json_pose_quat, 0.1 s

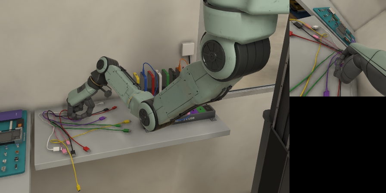R 528 -531 874, 3 -18 -98, 98 18 0, 0, tips 22 48 130, 25 61 131, 9 54 76, -13 52 67. Camera 285 672 1612, -2 -88 -47, -100 2 -1
{"arm": {"position": [0.528, -0.531, 0.874], "rotation": [0.069, 0.639, 0.764, -0.058], "gripper": 0.000, "thumb": [0.022, 0.048, 0.130], "index": [0.025, 0.061, 0.131], "middle": [0.009, 0.054, 0.076], "ring": [-0.013, 0.052, 0.067]}}

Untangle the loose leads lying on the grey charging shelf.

{"arm": {"position": [0.528, -0.529, 0.875], "rotation": [0.066, 0.640, 0.763, -0.053], "thumb": [0.028, 0.078, 0.106], "index": [0.032, 0.034, 0.106]}}
